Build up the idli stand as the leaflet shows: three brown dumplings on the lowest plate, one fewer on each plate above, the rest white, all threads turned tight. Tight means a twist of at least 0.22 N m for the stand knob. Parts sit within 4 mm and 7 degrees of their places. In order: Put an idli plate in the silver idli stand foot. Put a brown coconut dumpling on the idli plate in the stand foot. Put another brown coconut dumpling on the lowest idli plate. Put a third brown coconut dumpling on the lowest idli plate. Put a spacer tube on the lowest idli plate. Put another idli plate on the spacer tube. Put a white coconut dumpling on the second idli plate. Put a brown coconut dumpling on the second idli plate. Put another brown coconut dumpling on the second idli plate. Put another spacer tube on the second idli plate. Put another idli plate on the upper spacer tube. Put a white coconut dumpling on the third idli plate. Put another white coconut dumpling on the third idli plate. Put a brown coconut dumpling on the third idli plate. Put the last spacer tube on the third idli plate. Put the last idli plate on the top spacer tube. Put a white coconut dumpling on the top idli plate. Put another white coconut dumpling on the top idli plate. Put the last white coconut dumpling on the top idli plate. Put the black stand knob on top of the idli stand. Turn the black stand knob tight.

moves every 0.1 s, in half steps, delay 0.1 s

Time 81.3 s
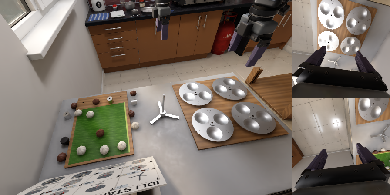C547 R519580431500600500518500402094e589529488 L586575362500600500518500402094e671527391

hold
B501499502
B503497507
B505493513
B508490520
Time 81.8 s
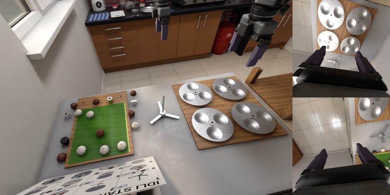C547 R518580430500600500520500402094e587529488 L586575362500600500520500402094e670527393

B511486527
B513483533
B516480539
B518478544
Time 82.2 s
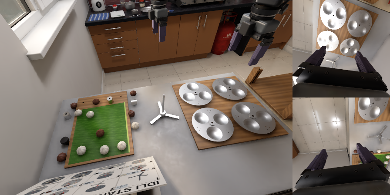C547 R514581425500600500530500404094e576529490 L588575364500600500530500404094e669527403

B521475550
B523473555
B525470560
B527468565
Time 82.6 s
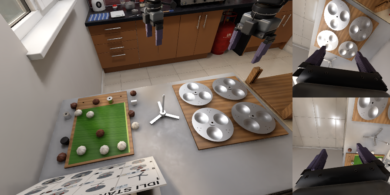C547 R507580414500600500545500411094e558529489 L590575367500600500545500411094e663527420

B529467569
B531465572
B532463575
B533462577
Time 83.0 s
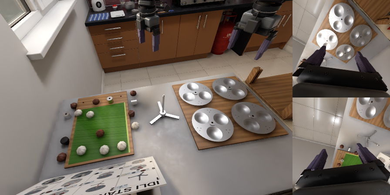C547 R501580399500600500564500423094e534529483 L592575372500600500564500423094e652527439

B534462579
B535461581
B535460582
B535460583
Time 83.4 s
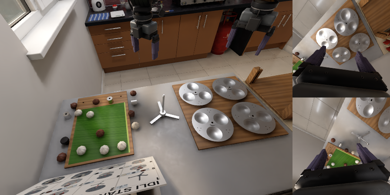C547 R498580381500600500581500441094e509529471 L593575377500600500581500441094e635527457

B535460583
B535461582
B535461581
B534461579
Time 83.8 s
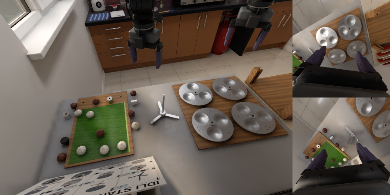C547 R500580362500600500593500464094e488529452 L594575383500600500593500464094e613527471

B533462577
B532464574
B530466571
B528467568
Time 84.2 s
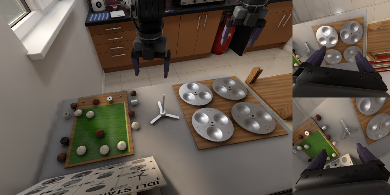C547 R506580346500600500599500486094e474529431 L592575388500600500599500486094e591527478

B526469564
B525471559
B523473554
B520476548
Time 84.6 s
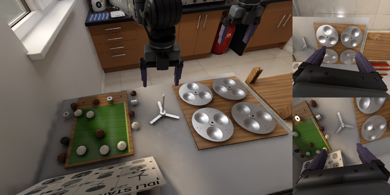C547 R513580335500600500600500505094e466529412 L590575392500600500600500505094e572527480

B517479543
B515481537
B513484531
B510487525
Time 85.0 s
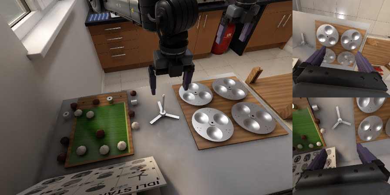C547 R518580328500600500599500517094e463529399 L588575394500600500599500517094e561527479

B507491519
B505494512
hold
hold
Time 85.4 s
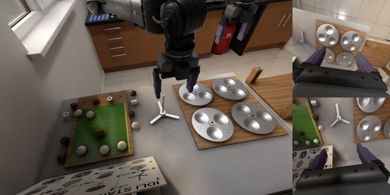C547 R521580326500600500598500520094e462529395 L588575394500600500598500520094e557527479

hold
hold
hold
R500502500 L500502500
R500514500e500514500 L500514500e500514500
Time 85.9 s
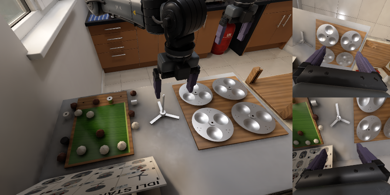C547 R521580326500600500598500520094e462529395 L588575394500600500598500520094e557527479

R500530500e500532500 L500530500e500532500
R498544501e500542500 L500544500e500542500
R500550500e500542500 L500550500e497542499
R500550500e500540500 L500548500e497540499
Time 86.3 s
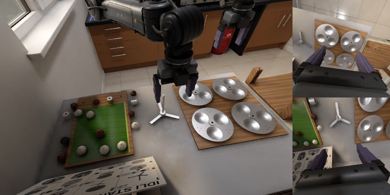C547 R521588326500600500598500520094e462537395 L588583394500600500598500520094e556535478

R500542500e500540500 L500542500e498540501
R500532500e500540500 L500534500e503540501
R500520500e500534500 L500520500e505534502
hold
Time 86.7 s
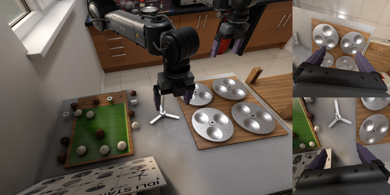C547 R521597326500600500598500520094e462546395 L588591394500600500598500520094e557543479

hold
hold
hold
hold
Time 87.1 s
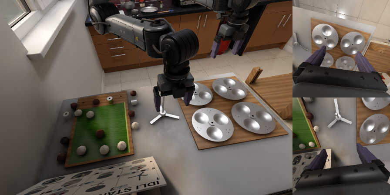C547 R521597326500600500598500520094e462546395 L588591394500600500598500520094e557543479

L500502500
L497508495497498499500
L496520487495494498500
L492534479491492495500
L486544471488488493500
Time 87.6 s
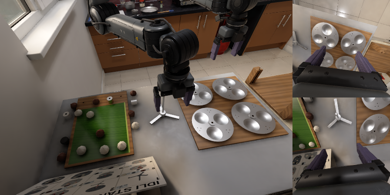C547 R521597326500600500598500520094e462546395 L587595392501600497597500523094e556543478

L482554469485484492500
L480562468482482491500
L475568468480480490500e487498502
L472568469476480487500e483498502
